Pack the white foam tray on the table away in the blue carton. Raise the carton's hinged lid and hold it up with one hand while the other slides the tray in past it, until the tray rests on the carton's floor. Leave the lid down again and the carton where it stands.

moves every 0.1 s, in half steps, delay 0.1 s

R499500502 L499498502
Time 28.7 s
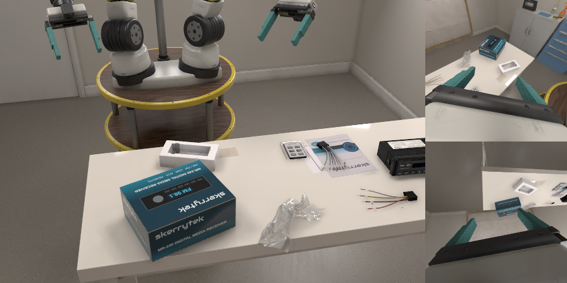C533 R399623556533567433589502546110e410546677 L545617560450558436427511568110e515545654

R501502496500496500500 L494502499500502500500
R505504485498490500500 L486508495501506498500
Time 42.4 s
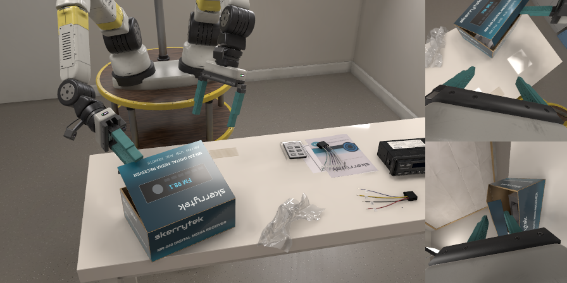C533 R452661465566538435481592535043e401574573 L497655510474591467421500561110e507555613

R496554509498500499500
R499544504
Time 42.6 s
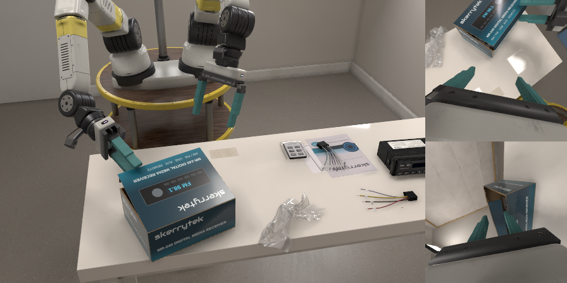C533 R450668466566537435481593533043e400577571 L497656511474591467421500561110e507555613

R499532502
R500518502
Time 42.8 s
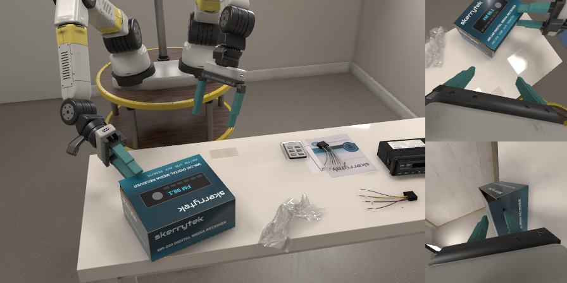C533 R450673467566536434482593532043e400581568 L497656511474591467421500561110e507555613

R500510502
R500506502
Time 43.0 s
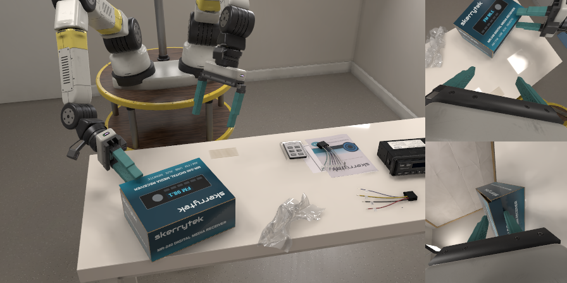C533 R450676467566536434482593532043e400582567 L497656511474591467421500561110e507555613

R500504502
R500502502
